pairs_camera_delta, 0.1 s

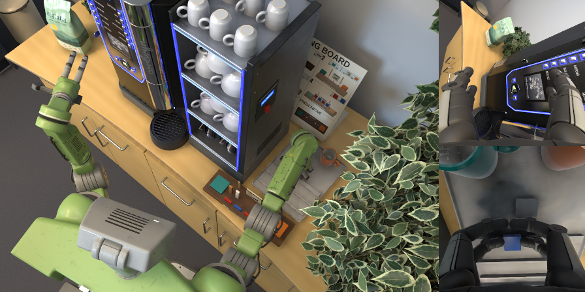R 303 91 1606, 7 40 91, 73 61 -32, 0, tips 19 -11 127, 18 3 125, -18 21 130, -18 -21 130. L -467 -223 1300, -8 -60 80, 45 -74 -51, 126, tips 18 74 147, 18 -74 147, -18 -74 147, -18 74 147. Base. Camera 1493, -2 -45 -89

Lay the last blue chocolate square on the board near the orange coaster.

R: position x=+0 y=+0 z=+1 grip=+2 thumb thumb_x=+0 thumb_y=-3 thumb_z=+2 index index_x=+0 index_y=+3 index_z=+3 middle middle_x=+0 middle_y=-8 middle_z=-3 ring ring_x=+0 ring_y=+8 ring_z=-3 | L: position x=+0 y=+0 z=+0 rotation rx=+0.1 ry=+0.0 rz=+0.0 | base forward=+0 left=+0 turn_left=+0.0
